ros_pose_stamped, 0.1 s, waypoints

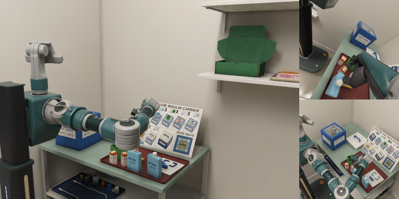R 338 -311 168, -10 3 -99, 11 99 1, 20, tips 16 23 124, 15 71 126, 7 44 74, -10 40 66, -22 39 60. Base. Camera -716 -1089 677, 83 52 -22, 54 -84 2
pose: {position: {x: 0.3377, y: -0.3109, z: 0.1677}, orientation: {x: -0.054, y: -0.997, z: -0.010, w: 0.051}}
gripper: {position: 0.0196}
thumb: {thumb_x: 0.0155, thumb_y: 0.0229, thumb_z: 0.1244}
index: {index_x: 0.0152, index_y: 0.0711, index_z: 0.1258}
middle: {middle_x: 0.0066, middle_y: 0.0438, middle_z: 0.0738}
ring: {ring_x: -0.0098, ring_y: 0.0403, ring_z: 0.0659}
little: {little_x: -0.0217, little_y: 0.0394, little_z: 0.0596}
base: {forward: 0.0000, left: 0.0000, turn_left: 0.000}

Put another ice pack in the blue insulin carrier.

pose: {position: {x: 0.3346, y: -0.3417, z: 0.1655}, orientation: {x: -0.056, y: -0.996, z: -0.009, w: 0.073}}
gripper: {position: 0.0200}
thumb: {thumb_x: 0.0157, thumb_y: 0.0226, thumb_z: 0.1244}
index: {index_x: 0.0151, index_y: 0.0708, index_z: 0.1258}
middle: {middle_x: 0.0066, middle_y: 0.0439, middle_z: 0.0740}
little: {little_x: -0.0215, little_y: 0.0394, little_z: 0.0597}
base: {forward: 0.0000, left: -0.0001, turn_left: -0.001}
